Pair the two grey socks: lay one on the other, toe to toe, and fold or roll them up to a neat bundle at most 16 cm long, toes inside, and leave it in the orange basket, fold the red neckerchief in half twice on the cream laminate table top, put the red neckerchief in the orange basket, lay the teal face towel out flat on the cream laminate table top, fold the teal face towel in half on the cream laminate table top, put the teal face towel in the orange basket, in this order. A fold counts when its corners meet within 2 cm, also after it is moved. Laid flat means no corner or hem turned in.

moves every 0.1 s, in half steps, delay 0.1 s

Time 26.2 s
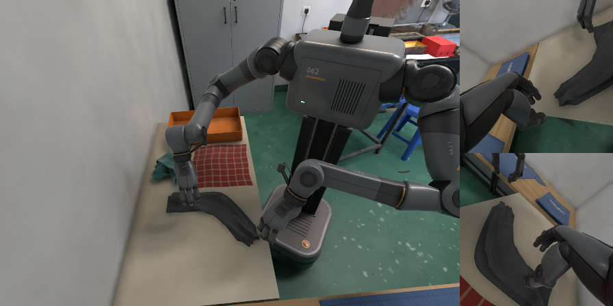C546 R461672367499600501522501402065t517506624i527587625m506587624r484587621e484626473 L527669329500600501577499563028t516475623i526431625m506431625r485430621e635625326

R546492487499464498500 L556486472
R546494490499464498500 L556488472501498497500
R545492488500464500500 L555488470
R545494488500462500500 L555488470500498500500
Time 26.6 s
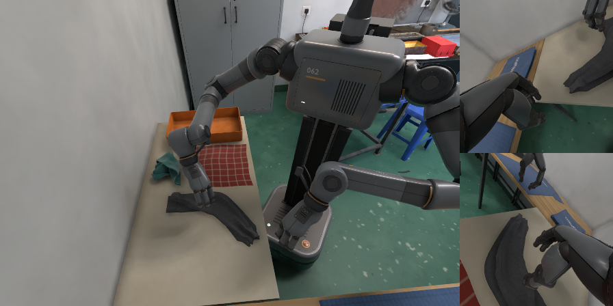C546 R471671364499600500547501412065t517506624i527587625m506587624r484587621e481625469 L539667323500600501576499565028t516475623i526431625m506431625r485430621e648621325

R546494487500462500500 L556488472500498500500
R547494489502464499500 L557486471500496500500
R546498490501466497500 L562484468e562448508
R540504489499468498500 L569480463500498500500
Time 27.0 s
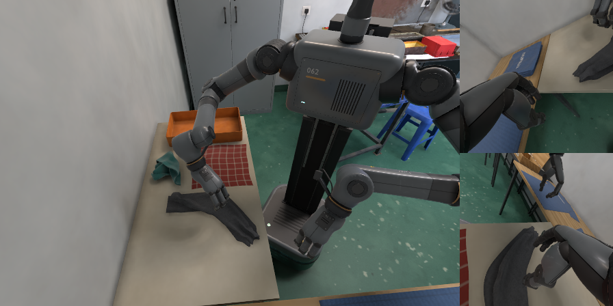C546 R479670362499600500567501426065t517506624i527587625m506587624r484587621e478625464 L549664318500600501575499566028t516475623i526431625m506431625r485430621e661614327

R531512492500476500500 L574474463500498500500
R521520496500484500500 L574470463500496500500
R511526498 L569466463
R502528499 L564468467500498500500
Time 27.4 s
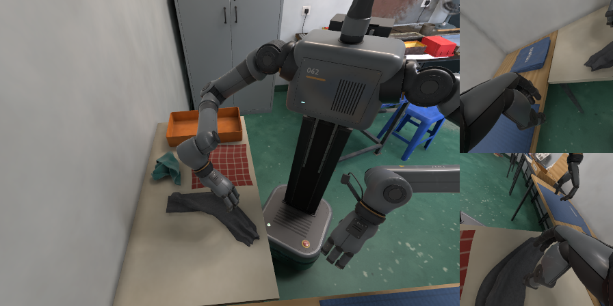C546 R487672360499600501581501442065t517506624i527587625m506587624r484587621e478626459 L564660310500600501574500567028t516475623i526431625m506431625r485430621e675599331

R498524501 L549474473500498500500
R500516500 L533484484
R500508500 L516492492
hold
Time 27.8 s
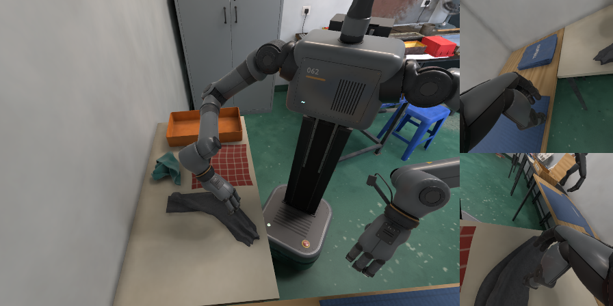C546 R488677360499600500582501443065t517506624i527587625m506587624r484587621e479628458 L577653304500600501573500569028t516475623i526431625m506431625r485430621e682583336

hold
hold
R500512500
R503536501500498500500
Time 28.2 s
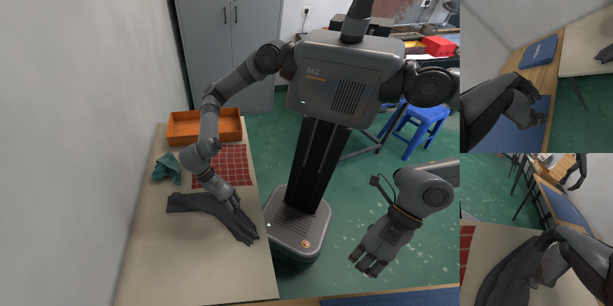C546 R488678360499600500582501443065t517506624i527587625m506587624r484587621e479628458 L578653303500600501573500569028t516475623i526431625m506431625r485430621e683582336

R504552500
R504550500500496500500
R504540500
R502530499
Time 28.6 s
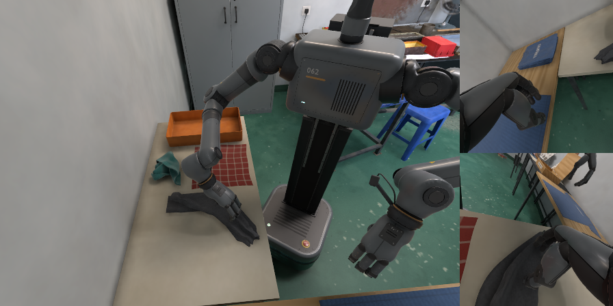C546 R489688360500600500583501445065t517506624i527587625m506587624r484587621e481630457 L578653303500600501573500569028t516475623i526431625m506431625r485430621e683582336

R500520500
R500512500
R498510501
R498510501
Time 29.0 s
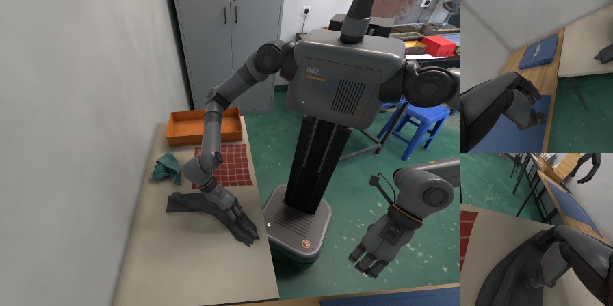C546 R489691359500600500584500445065t517506624i527587625m506587624r484587621e482632456 L578653303500600501573500569028t516475623i526431625m506431625r485430621e683582336

hold
Ri500499500m500500501
Rt499501500
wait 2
Rt500506500i500495500m500495500r500495500
hold
Rr500495500
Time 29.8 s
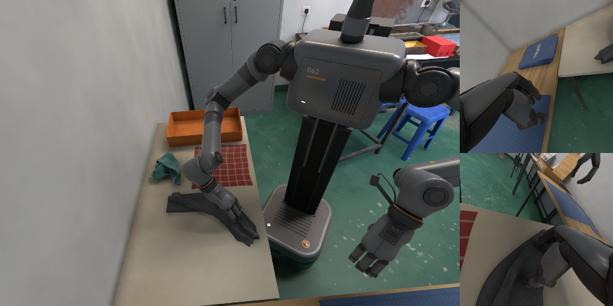C546 R489692359500600499584500445061t516507623i527586625m506586624r484585621e482632456 L578653304500600501573500569028t516475623i526431625m506431625r485430621e683582336

Rt500505500i500495500m500495500r500495500
Rt500505500m500495500r500495500
Ri500495500r500495500
R499508503t500505500i500495500m500496500r500495500
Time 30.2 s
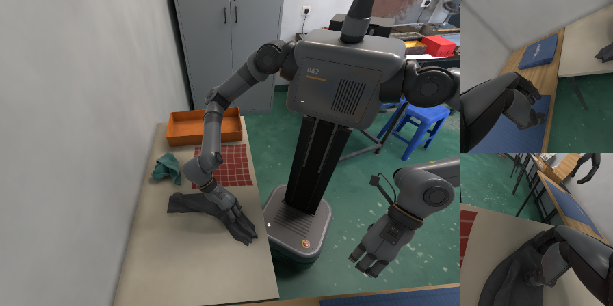C546 R489692359500600499584500445053t516511623i527582625m506580624r485579621e482632456 L578653304500600501573500569028t516475623i526431625m506431625r485430621e683582336

Ri500495500m500496501r500495500
Rt500505500i500495500m500496501r500495500
Ri500495500m500496500r500495500
Rt501505500i500495500m500495500r500495500
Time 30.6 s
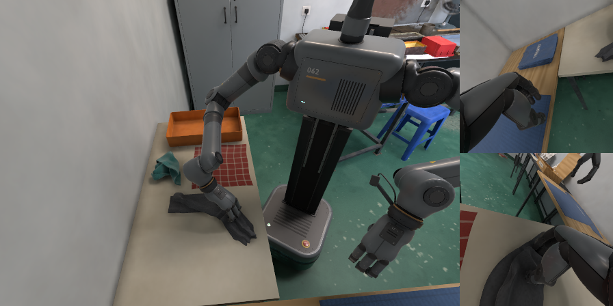C546 R489691359500600500584500445046t516514623i526578625m506577624r485574621e482632456 L578653303500600501573500569028t516475623i526431625m506431625r485430621e683582336

Ri500495500m500495500r500495500
Rt501505500i500495500m500496500r500495500
Rt500505500i500495500m500496500r500495500
Rt500505500i500495500m500496500r500495500
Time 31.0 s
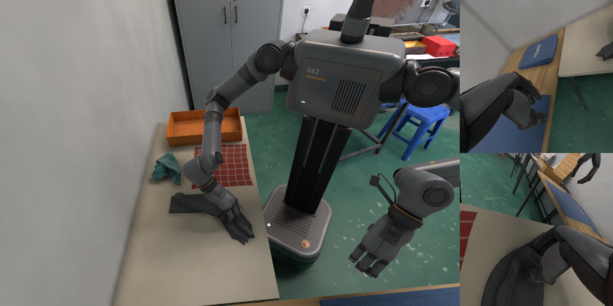C546 R489691359500600500584500445038t517518623i526574625m506571624r486568621e482632456 L578653303500600501573500569028t516475623i526431625m506431625r485430621e683582336

Rt500505500i500495500m500496500r500495500
Rt500505500i500495500m500496501r500495500
Rt500505500i500495500m500496501r500495500
Rt500505500i500495500m500496500r500495500
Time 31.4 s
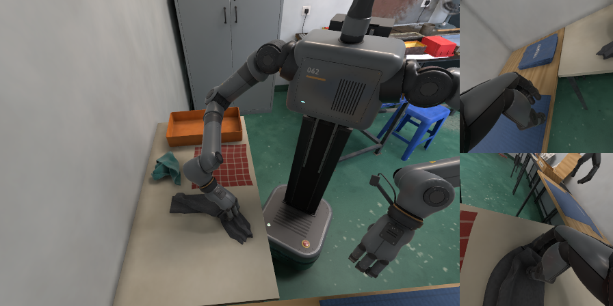C546 R489691359500600500584500445029t516522624i526569625m506566624r486562621e482632456 L578653304500600501573500569028t516475623i526431625m506431625r485430621e683582336

Rt501506500i500495500m500495500r500495500
Rt501506500i499495500m500495500r500495500
Rt501506500i499495500m500496500r500495500
Rt500506500i499494500m500495500r500495500
